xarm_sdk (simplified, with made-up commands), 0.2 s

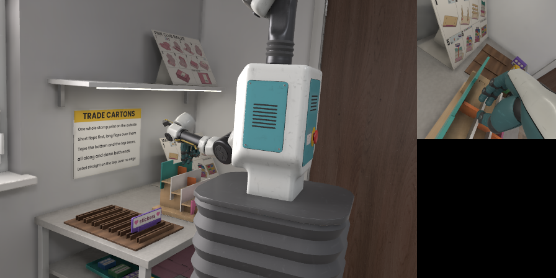R 540 -610 214, 16 -4 -99, -2 -100 3, 14, tips 15 32 124, 24 61 125, 6 61 125, -9 40 66, -21 39 60. Base. Camera -242 906 575, 40 -90 -15, -91 -41 6
arm.set_servo_cartesian([539.8, -609.8, 213.7, 178.1, -9.3, -0.9])
arm.set_gripper_position(121)
arm.move_thumb(15.0, 32.3, 124.0)
arm.move_index(23.5, 60.6, 124.9)
arm.move_middle(6.3, 61.4, 125.1)
arm.move_ring(-9.5, 40.2, 65.6)
arm.move_little(-21.4, 38.7, 59.6)
base.move(0.0, 0.0, 0.0)

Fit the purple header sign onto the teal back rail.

arm.set_servo_cartesian([530.7, -589.8, 231.6, 178.3, -8.5, 3.6])
arm.set_gripper_position(124)
arm.move_thumb(15.1, 32.1, 124.0)
arm.move_index(23.5, 60.7, 124.9)
arm.move_middle(5.6, 60.8, 125.0)
arm.move_ring(-9.5, 40.3, 65.1)
arm.move_little(-21.2, 38.7, 59.6)
